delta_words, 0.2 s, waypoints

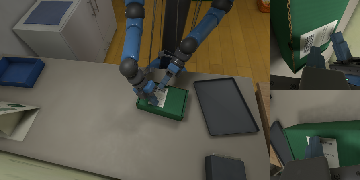R 40 629 278, 48 81 -34, -77 57 28, 0. L 75 623 363, -56 62 -55, -22 -75 -62, 0. Base. Camera 719, -8 87 49, 100 9 0

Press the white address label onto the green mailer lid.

R down 9 near 1 tipaway 0 L down 13 near 2 tipaway 1 B500500500
